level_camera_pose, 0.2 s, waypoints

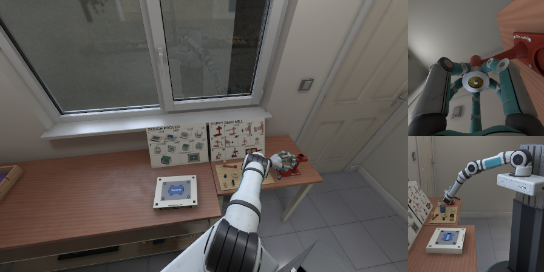R 571 867 728, 99 0 14, -14 23 96, 44, tips 0 -29 145, 28 -9 145, 17 25 145, -18 25 146, -29 -10 146. Base. Camera 1731, 0 67 74, 100 0 0
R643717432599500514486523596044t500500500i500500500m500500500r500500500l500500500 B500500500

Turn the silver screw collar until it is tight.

R643717432599500515486478597029t500529483i462516473m476466472r523465472l540513472
